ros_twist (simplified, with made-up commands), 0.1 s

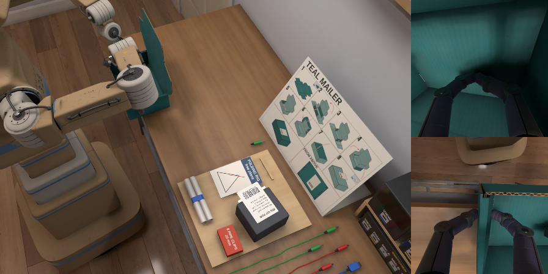R 366 -145 780, 1 4 -100, 17 98 4, 16, tips 0 -8 146, 0 25 147. L 443 15 755, 20 -28 -94, 21 95 -24, 0, tips 0 -1 142, 0 -10 145. Base. Camera 113 -1004 1910, 29 46 -84, 84 -54 -1

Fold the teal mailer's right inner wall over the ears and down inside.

right_twist: {linear: {x: -0.002, y: -0.012, z: 0.001}, angular: {x: 0.40, y: -0.08, z: 0.04}}
right_gripper: {position: 0.000}
right_thumb: {thumb_x: 0.000, thumb_y: 0.023, thumb_z: -0.029}
right_index: {index_x: 0.000, index_y: -0.014, index_z: -0.012}
left_twist: {linear: {x: 0.000, y: -0.005, z: 0.000}, angular: {x: 0.00, y: 0.00, z: 0.00}}
left_gripper: {position: 0.000}
left_thumb: {thumb_x: 0.000, thumb_y: 0.000, thumb_z: 0.000}
left_index: {index_x: 0.000, index_y: 0.000, index_z: 0.000}
cmd_vel: {linear: {x: 0.000, y: 0.000}, angular: {z: 0.00}}
